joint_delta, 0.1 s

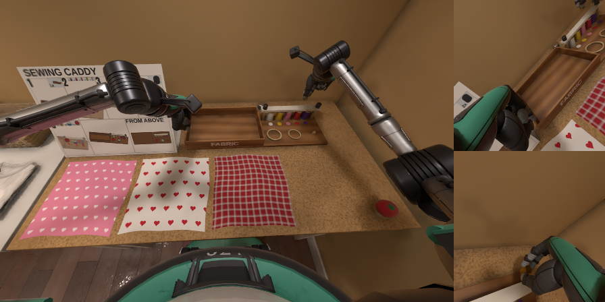R joints 55 39 -36 81 19 -82 60, 653 -348 921, 10 -1 -99, 77 -64 8, 9, tips 15 33 124, 24 56 126, 6 58 125, -10 42 56, -22 42 51. L joints 75 56 -72 129 50 -77 57, 451 107 952, 0 0 -100, -96 26 0, 0, tips 21 -44 80, 17 -48 125, 6 -44 74, -10 -40 66, -22 -39 60. Torso joints 252. Base. Camera 126 -3 1293, 57 -2 -82, -4 -100 0

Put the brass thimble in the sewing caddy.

R446553523585523480516491t501511497i498494498m500494498r500500500l501499501 L499500499500498501500500t500501500i500500500m500500500r500500500l500501500 T501
